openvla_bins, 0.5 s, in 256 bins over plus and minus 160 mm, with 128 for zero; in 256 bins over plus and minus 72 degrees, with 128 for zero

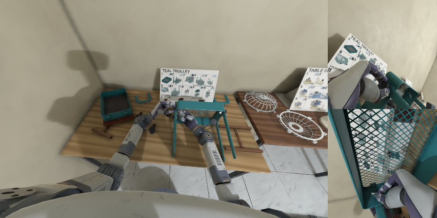R 98 10 692, -82 -57 -10, 12 -34 93, 0, tips 16 40 124, 17 53 126, 7 45 63, -10 43 56, -22 41 51. L 54 -5 687, 100 6 -6, -7 97 -21, 15, tips 16 -32 125, 24 -62 125, 6 -61 125, -10 -43 56, -22 -42 51. Base. Head 5 49. Camera 677, 0 -65 -76

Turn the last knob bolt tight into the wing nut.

128 128 128 128 128 128 0 127 123 130 126 134 131 128 128 128 128 128 128 128 128 128 129 128 128 83 125 131 66 130 136 130 128 122 129 128 122 129 128 128 128 128 128 128 128 128 128 128 128
